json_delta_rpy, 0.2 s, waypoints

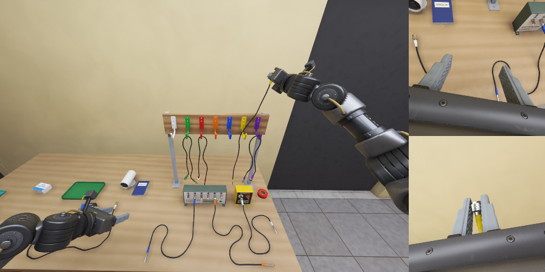R 845 -302 664, 100 9 0, 8 -85 -53, 14. L 492 348 209, 67 -23 -71, -33 -95 0, 75. Base. Head 0 31. Camera 140 0 787, 85 0 -52, 0 -100 0

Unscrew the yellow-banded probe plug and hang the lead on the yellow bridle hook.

{"right": {"position": {"x": -0.1, "y": 0.2, "z": 0.1}, "rotation": {"roll": -0.2, "pitch": 0.0, "yaw": -0.1}, "grip": 0.00}, "left": {"position": {"x": -0.3, "y": 0.5, "z": -0.4}, "rotation": {"roll": -0.1, "pitch": 0.1, "yaw": 0.1}}, "head": {"pan": -0.2, "tilt": 0.1}}
